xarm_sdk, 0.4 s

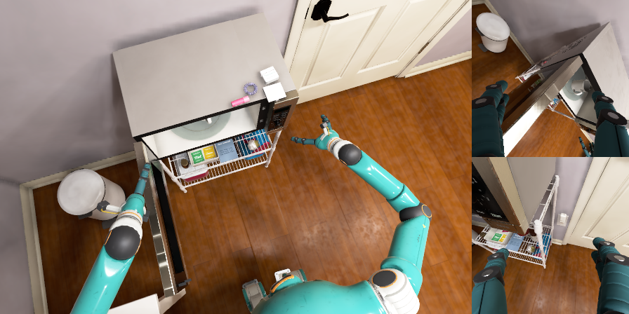R 654 -298 71, 74 15 -66, 27 -96 7, 126, tips 0 -75 146, 12 74 147, -12 74 147. L 549 336 334, 65 -6 -76, 59 -60 55, 126, tips 0 75 146, 12 -74 147, -12 -74 147. Camera 308 121 1198, 28 -9 -96, -31 -95 0
right.set_servo_cartesian([654.3, -298.3, 70.6, 173.7, -48.7, 20.2])
right.set_gripper_position(850)
right.move_thumb(0.0, -75.2, 145.7)
right.move_index(11.5, 73.7, 146.7)
right.move_middle(-11.5, 73.7, 146.7)
left.set_servo_cartesian([549.4, 336.4, 334.0, 144.1, -20.7, 58.8])
left.set_gripper_position(850)
left.move_thumb(0.0, 75.4, 145.7)
left.move_index(11.5, -73.9, 146.6)
left.move_middle(-11.5, -74.4, 146.9)

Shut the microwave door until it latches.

right.set_servo_cartesian([654.2, -298.3, 70.7, 173.7, -48.7, 20.2])
right.set_gripper_position(848)
right.move_thumb(0.0, -74.6, 145.6)
right.move_index(11.5, 73.6, 146.8)
right.move_middle(-11.5, 73.6, 146.8)
left.set_servo_cartesian([553.5, 307.2, 330.7, 140.9, -15.6, 61.2])
left.set_gripper_position(849)
left.move_thumb(0.0, 75.3, 145.7)
left.move_index(11.5, -73.8, 146.7)
left.move_middle(-11.5, -73.9, 146.9)
